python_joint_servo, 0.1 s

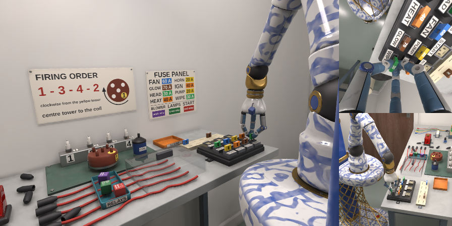R joints 26 17 14 126 -3 34 -27, 428 -72 69, 7 3 -100, 95 31 8, 0, tips 0 -12 144, 5 3 145, -4 4 144. Torso joints 542. Base. Camera -212 417 304, 96 -24 -17, -25 -97 -6
arm.servo_j([0.447, 0.300, 0.250, 2.195, -0.057, 0.589, -0.479])
arm.gripper.move(0.000)
arm.move_thumb(0.000, -0.012, 0.144)
arm.move_index(0.005, 0.003, 0.145)
arm.move_middle(-0.004, 0.004, 0.144)
torso.move(0.542)
base.move(0.000, 0.000, 0.000)

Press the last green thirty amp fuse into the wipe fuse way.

arm.servo_j([0.441, 0.326, 0.244, 2.200, -0.067, 0.561, -0.471])
arm.gripper.move(0.052)
arm.move_thumb(0.000, 0.022, 0.117)
arm.move_index(-0.035, -0.020, 0.095)
arm.move_middle(0.034, -0.020, 0.096)
